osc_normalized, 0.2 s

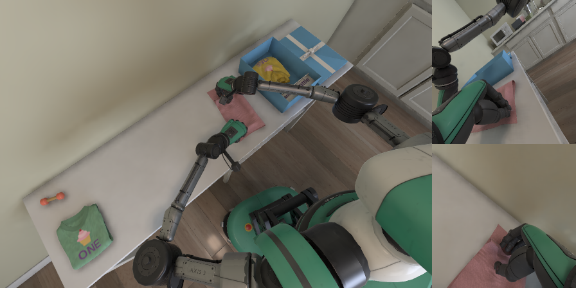R 657 51 20, 0 -1 -100, 97 24 0, 30, tips 15 25 124, 21 69 125, 4 69 125, -12 70 121, -28 72 109. L 467 65 21, 13 -36 -92, -33 86 -39, 0, tips 14 -43 125, 22 -50 126, 4 -49 126, -12 -47 122, -28 -49 109. Base. Camera 236 293 759, 30 -15 -94, -42 -91 1

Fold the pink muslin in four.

[0.001, 0.001, -0.011, 0.002, -0.019, 0.000, 0.38, 0.000, 0.000, 0.000, 0.000, 0.000, 0.000, 0.000, 0.000, 0.000, 0.000, 0.000, 0.000, 0.000, 0.000, 0.000, 0.000, 0.000, 0.000, 0.000, 0.000, 0.000, 0.99, 0.000, 0.000, 0.000, 0.000, 0.000, 0.000, 0.000, 0.000, 0.000, 0.000, 0.000, 0.000, 0.000, 0.000, 0.000, 0.000, 0.000, 0.000]
